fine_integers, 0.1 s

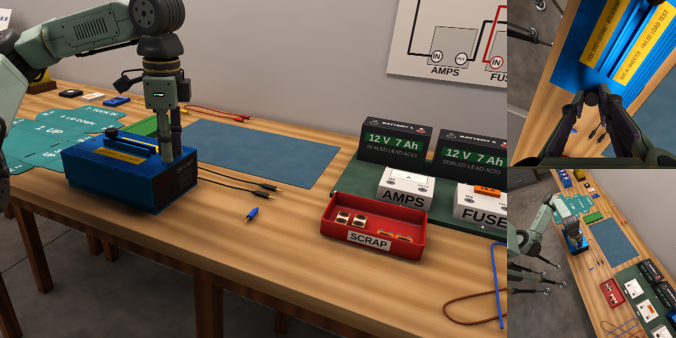R 537 -106 906, 0 0 -100, 88 47 0, 23. Base. Camera 9 -541 1209, 80 39 -45, 45 -89 3
53652,-10556,90575,16179,26924,-18,2338,0,0,0

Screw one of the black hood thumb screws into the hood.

53651,-10553,90578,14665,27765,103,0,-9,4,0
